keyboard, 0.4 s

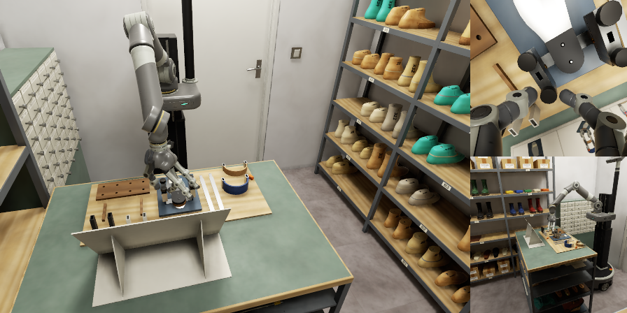R -246 731 895, 0 100 0, 95 0 -30, 31, tips 0 -28 176, 30 125 157, 0 26 178, -30 125 157. Base. Camera 858, 2 55 84, 100 -4 0

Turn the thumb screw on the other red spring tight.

> x9 thumb 0 6 0 middle 0 -5 0
